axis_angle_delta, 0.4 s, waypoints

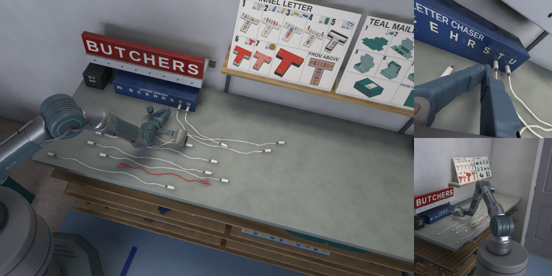R 660 -515 42, 90 -22 -38, -17 -97 15, 0. Base. Camera -294 -729 1255, 57 1 -82, 12 -99 7

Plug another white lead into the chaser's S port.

position: 1.6 -0.3 -0.3; rotation: -0.67 -0.07 -0.74 0.9
base: 0.0 0.1 0.0
